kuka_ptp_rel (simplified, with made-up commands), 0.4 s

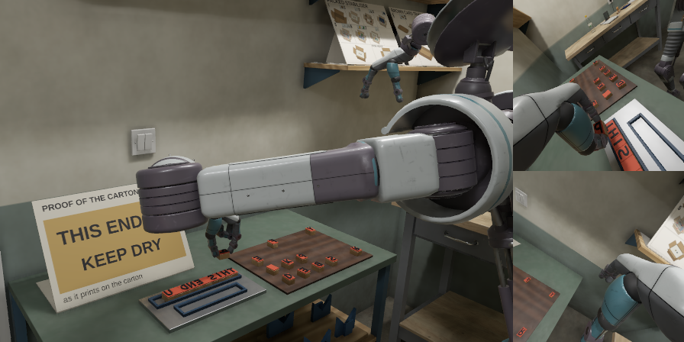R joints 21 116 18 121 100 -63 40, 561 -386 1368, 0 0 -100, 100 0 0, 119, tips 21 -14 152, 30 130 154, 6 130 155. L joints 93 57 -91 96 115 -61 -70, 642 235 926, 0 1 -100, 12 99 1, 15, tips 21 -34 153, 23 -83 155, 9 -56 78. Torso joints 514. Base. Camera -314 978 1500, 72 -65 -26, -66 -75 4

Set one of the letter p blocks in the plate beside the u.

L: PTP_REL {A1 0.59, A2 11.01, A3 -3.36, A4 7.01, A5 -13.09, A6 16.64, A7 31.51}
L: GRIP(0.0)
